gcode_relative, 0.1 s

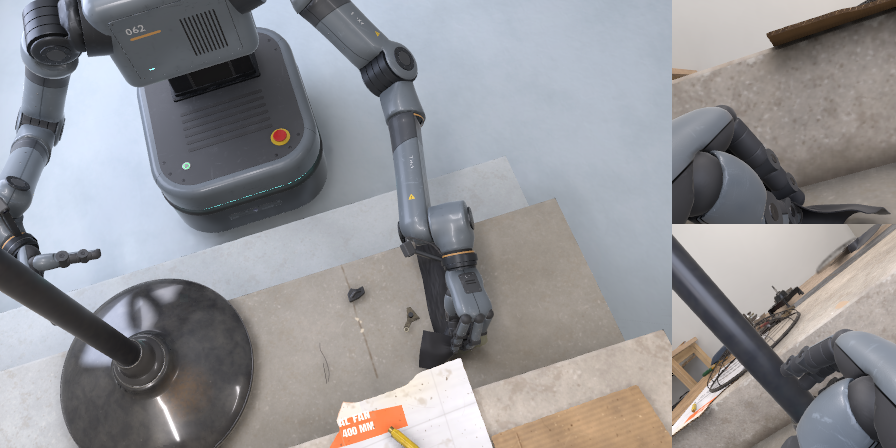R 542 -269 221, 35 92 -18, 94 -34 9, 96, tips 17 -13 122, 29 106 124, 6 107 125, -18 107 121. L 793 325 47, 55 -32 -77, -84 -19 -51, 0, tips 16 -40 124, 24 -50 125, 6 -47 124, -14 -43 56. Camera 1102 163 1302, -44 1 -90, 27 95 -12

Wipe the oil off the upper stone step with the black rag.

T2 G91 G1 X6.1 Y0.9 Z-8.2
